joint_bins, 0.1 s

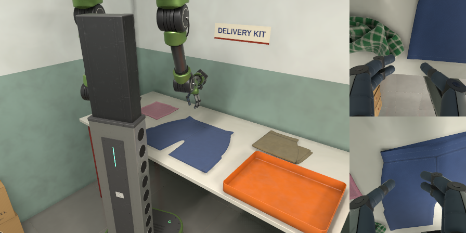R joints 0 17 69 38 -69 109, 598 -156 953, 0 0 -100, -47 -88 0, 47, tips 0 -33 145, 12 32 147, -12 32 147. L joints 4 -17 103 36 -102 67, 320 175 928, 0 1 -100, -36 -93 -1, 48, tips 0 33 146, 12 -32 147, -12 -32 147. Torso joints 845. Base. Camera -1091 -680 1704, 84 33 -43, 36 -93 -2

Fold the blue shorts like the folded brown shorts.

128 128 128 128 128 128 96 128 128 128 128 128 128 128 128 128 126 127 129 128 128 127 97 128 128 128 128 128 128 128 128 128 128 131 127 131
